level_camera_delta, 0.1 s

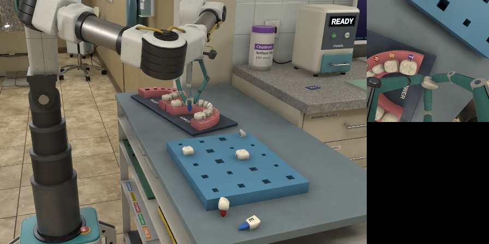R 30 411 1222, 0 100 0, -92 0 -39, 16, tips 0 -14 198, 13 7 199, -12 7 199. Base. Camera 527, 1 37 93, 100 -2 0

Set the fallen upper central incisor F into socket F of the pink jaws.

R486500585501460500485t500510498i486492494m516492494 B500500500
